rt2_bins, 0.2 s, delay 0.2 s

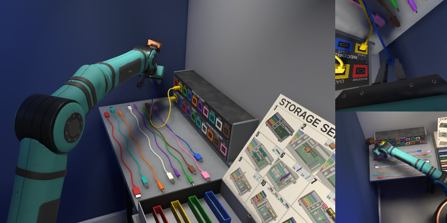R 1065 -28 131, 71 1 -71, 0 100 1, 19. Camera -97 -401 641, 85 23 -48, 27 -96 2

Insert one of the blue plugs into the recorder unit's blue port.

0 116 120 133 128 126 101 255
